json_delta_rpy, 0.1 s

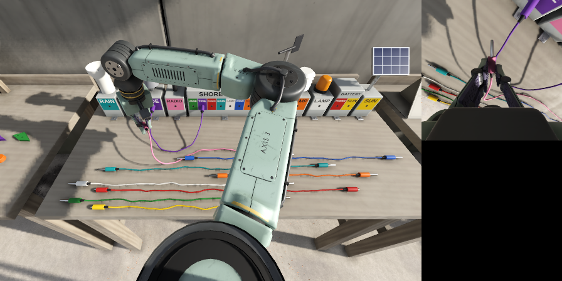R 687 227 96, 9 7 -99, 56 -83 0, 13. Base. Head 0 50. Camera 233 0 563, 64 0 -77, 0 -100 0

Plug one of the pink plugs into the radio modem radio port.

{"arm": {"position": {"x": 4.5, "y": -11.7, "z": -0.2}, "rotation": {"roll": 0.2, "pitch": 0.2, "yaw": -4.1}, "grip": 0.00}}
